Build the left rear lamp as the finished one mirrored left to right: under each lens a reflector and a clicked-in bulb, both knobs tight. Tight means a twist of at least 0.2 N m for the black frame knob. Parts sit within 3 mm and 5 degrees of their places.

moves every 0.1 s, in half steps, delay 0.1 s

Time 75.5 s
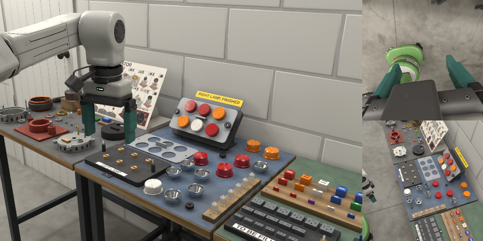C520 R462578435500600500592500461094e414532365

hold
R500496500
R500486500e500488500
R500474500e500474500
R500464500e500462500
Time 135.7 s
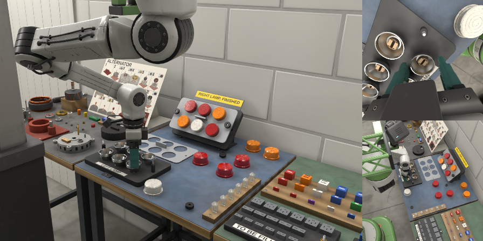C520 R465636526500600500515500401062e406535485

R587468488500480500500e524512547
R603492487500476500500e540538563
R608502486500476500500e549552567
R609504484500476500500e557556567
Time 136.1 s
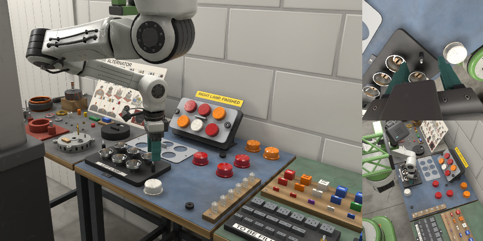C520 R486632523500600500531500405055e414541497

R608504486500476500500
R607506485500476500500
R607506485500476500500
R608506486500476500500
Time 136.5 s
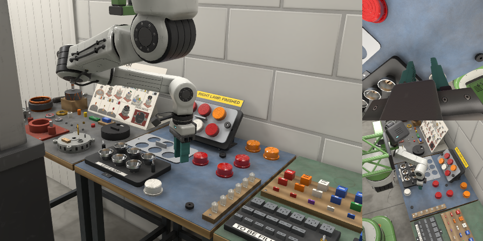C520 R509633520500600500547500412034e429554510

R608506486500476500500
R608504486501476498500
R607504487501476498500
R607504485500476500500
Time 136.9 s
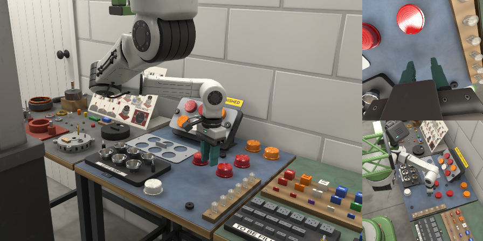C520 R532634517500600500562500422034e450566519

R607506485500476500500e606538528
R604506485501478498500e604530521
R597504488501480498500
R579502490500482500500
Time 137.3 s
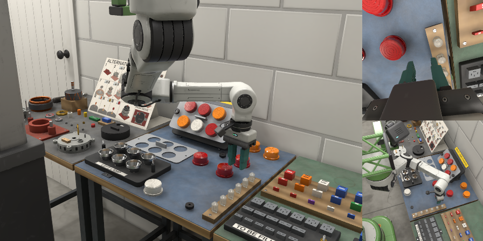C520 R554635513500600500574500433034e472574524

R553502492500488500500
R529500496501494498500
R511500498
hold
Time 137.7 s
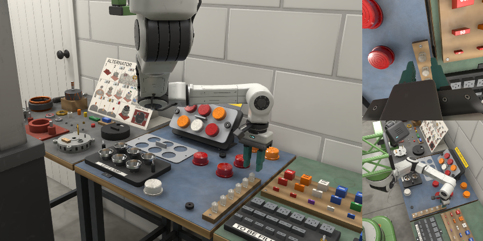C520 R562636512500600500578500438034e480576524

hold
hold
R499518502
R498534503
R499538502
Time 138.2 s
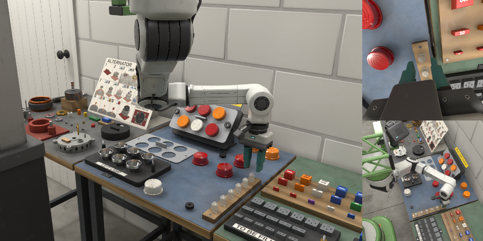C520 R562638512500600500578500438034e479577523

R500530500
R500518500
hold
hold
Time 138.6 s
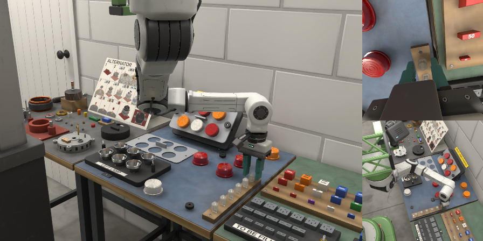C520 R562644513500600500578500438034e479579521

R500498500500500500466
hold
hold
hold
hold
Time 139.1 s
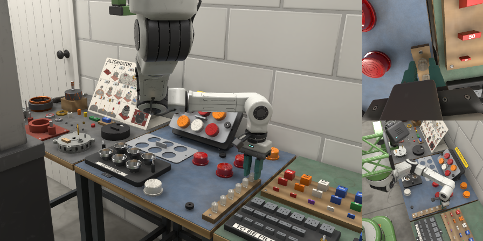C520 R562644513500600500578500438020e479579521

hold
R500496500
R500484500
R497466501
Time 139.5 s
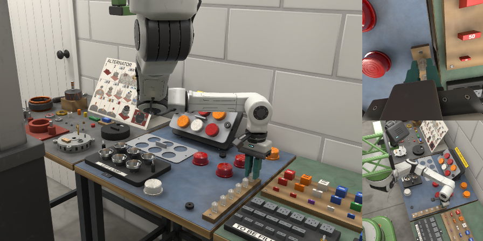C520 R562643513500600500578500438018e479578522

R480446508e480472516
R457436517e458464516
R430454530e427470504
R410480538e406476490
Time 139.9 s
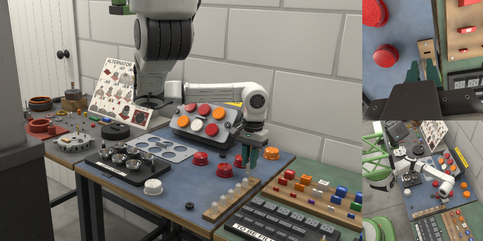C520 R555632515500600500578500438018e470572524

R400494542e399476478
R397498542e401474472
R397498542e404474467
R397498542e409472463
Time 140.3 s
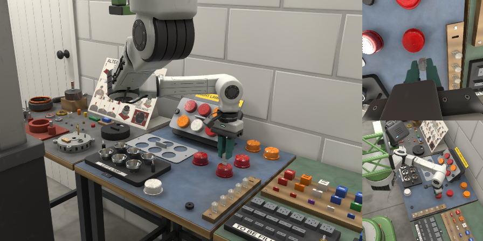C520 R534631524500600500578500438018e449567518

R399498543e416468461
R399498543
R398496545
R399496543
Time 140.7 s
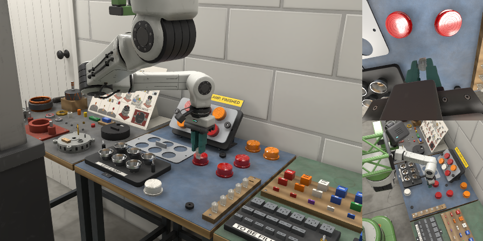C520 R512630534500600500578500438018e431561509

R399498543
R399498543
R397498542e455470460
R399496543e460470463
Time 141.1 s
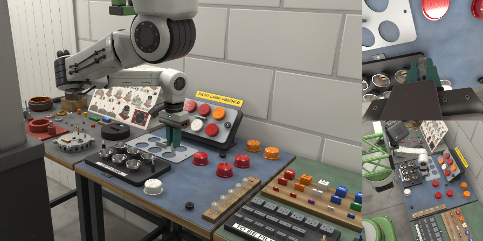C520 R490630543500600500578500438018e420555499

R399496543e467476466
R399498543e473482468
R399498543e477482473
R399498543e483484479
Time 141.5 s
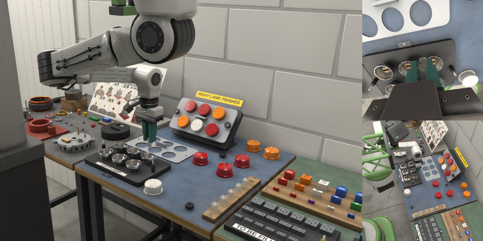C520 R469629553500600500578500438018e414550493

R403498541e487488484
R413498536e491490489
R436498527
R462496518
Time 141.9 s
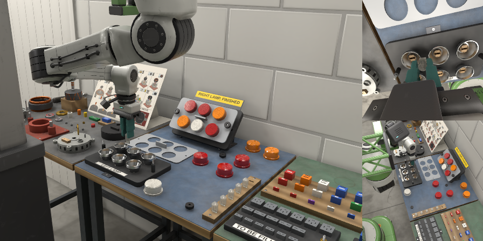C520 R449629561500600500578499438018e412548490

R483498508
hold
hold
hold
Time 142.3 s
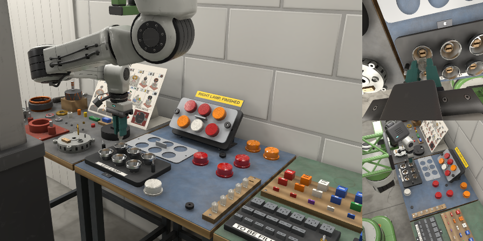C520 R445629563500600500578500438018e412548490

R500514500
R500528500
R500536500
R501534498
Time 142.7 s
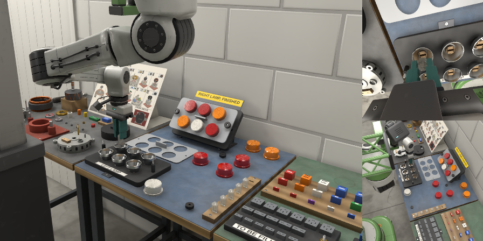C520 R445634563500600500578500438018e413551491

R501528498
R500518500
R500508500
hold
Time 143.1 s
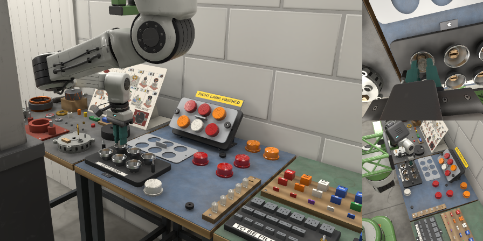C520 R445638563500600500578500438018e414554491

hold
R500510500
R500518500
R500520500
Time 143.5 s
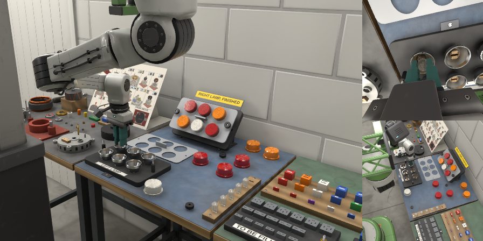C520 R445639563500600500578500438018e414554491

R500522500
R500524500
R500522500
R500514500
R500504500e499496502
R500500500
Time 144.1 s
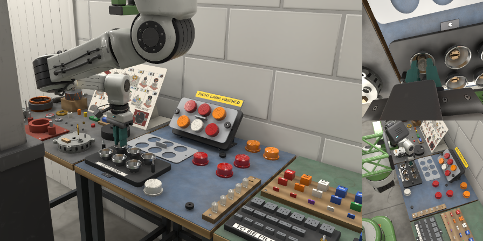C520 R445639563500600500578500438018e414554491

R500498500
hold
hold
R500496500500500500510
R500496500500500500509
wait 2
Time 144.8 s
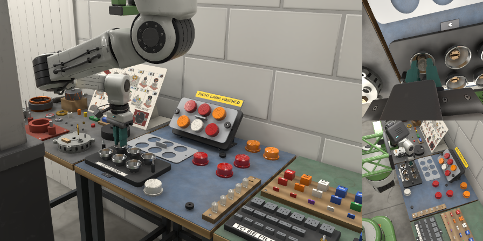C520 R445639563500600500578500438021e414554491

R500498500
hold
R501492498
R501476498
R509456494
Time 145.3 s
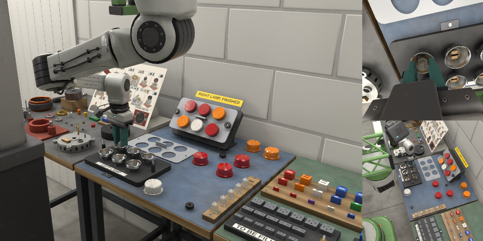C520 R445637563500600500578500438027e414552491

R529438486
R554442473500500500507e488468499
R578472458
R591496450
